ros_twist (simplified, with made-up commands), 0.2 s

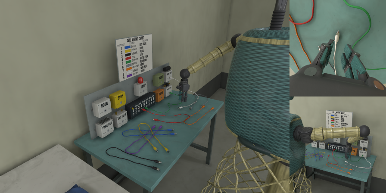R 654 -412 85, 2 4 -100, 83 -55 -1, 33. Base. Camera -26 971 775, 58 -71 -40, -79 -61 -3

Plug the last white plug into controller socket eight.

twist: {linear: {x: -0.024, y: 0.026, z: -0.070}, angular: {x: 0.01, y: -0.01, z: 0.25}}
gripper: {position: 0.033}
cmd_vel: {linear: {x: 0.000, y: 0.000}, angular: {z: 0.00}}
